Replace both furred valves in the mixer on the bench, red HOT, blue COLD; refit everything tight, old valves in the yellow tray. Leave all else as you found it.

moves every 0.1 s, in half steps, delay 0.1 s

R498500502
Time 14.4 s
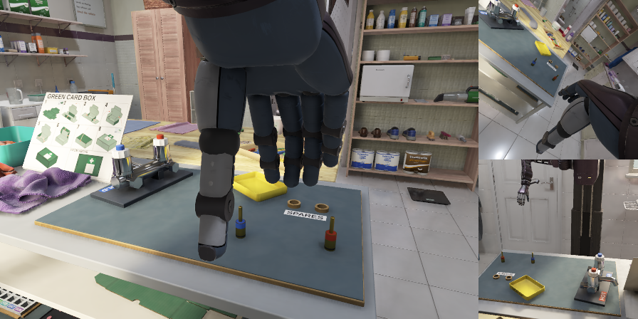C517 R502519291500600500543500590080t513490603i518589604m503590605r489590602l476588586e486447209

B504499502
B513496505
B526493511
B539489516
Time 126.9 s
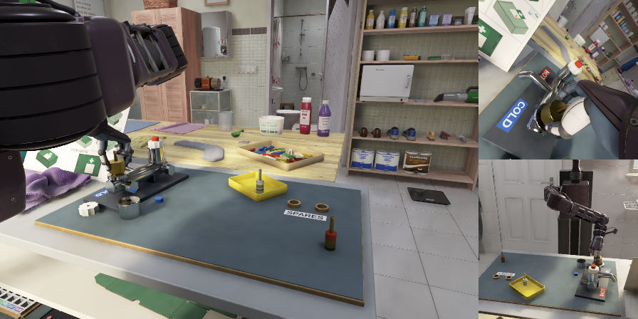C517 R419561436500600500560500580033t512517604i521563605m506563605r492536547l482535543e461493386

R500496498500554500500e429470493
R500498498500550500500e433480492
R499498496500532500500
R499498496500514500500
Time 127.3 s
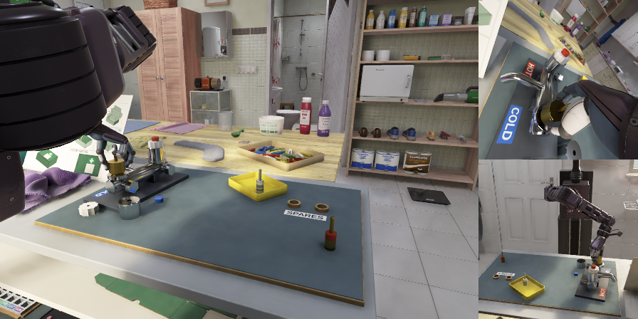C517 R419561436500600500582500557033t512517604i521563605m506563605r492536547l482535543e450488385

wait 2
R499496496t503527491i498485496m499485495
Rt501509498i499495499m500495499
Rt500499500i500501500m500501500
Rt500497500i500503500m500503500
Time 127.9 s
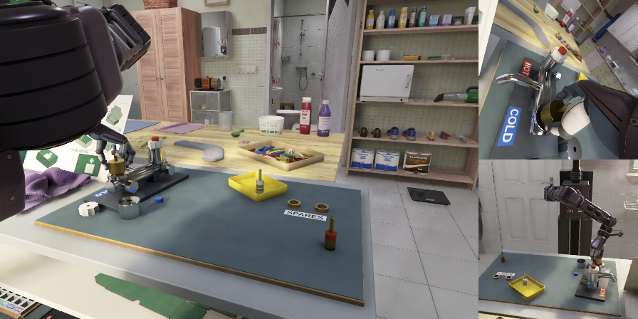C517 R419561436500600500583500556036t513515604i521564605m506564606r492536547l482535543e449489385

R500496498t500495500i500505500m500504500
R500496498500492500500t500490500i499509500m500509500r500500503l500499501
R500500498500458500500t500493500i499506500m500506500r500499503l500498505e543498504
R500500498500418500500t500497500i499502500m500502500r500500504l500499503e593518509
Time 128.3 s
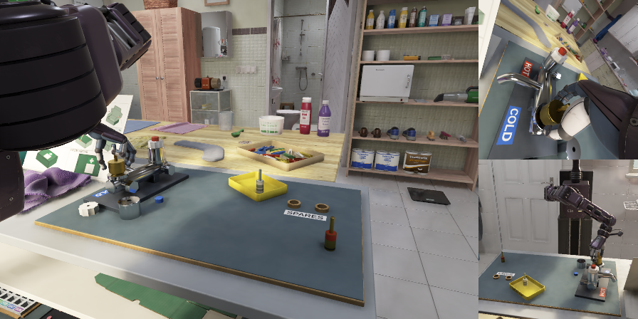C517 R419561436500600500581500559050t513508604i520571605m506571606r492535549l482534544e449488385

R500500498500390500500i500498500r500499504e627542506
R502498500500384502500r500500503l500500501e628538496
R502498500500382502500i500499500
R500498498500384500500r500500502
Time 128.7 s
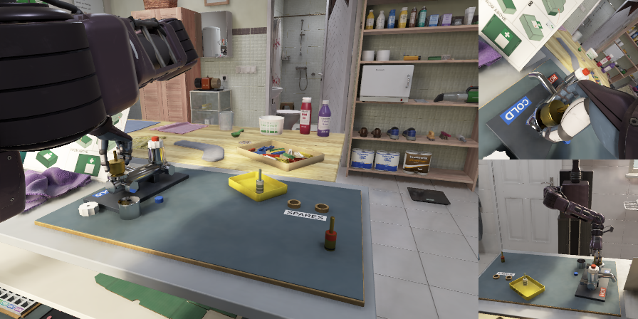C517 R420561436500600499515501599051t513507604i520571605m506571606r492535553l482533547e474494385

R498500498500386500500l501500501
R498500498500388500500l501500501e554498484
R500500498500398502500r500499501l500500501
R500498500500408502500l500500501
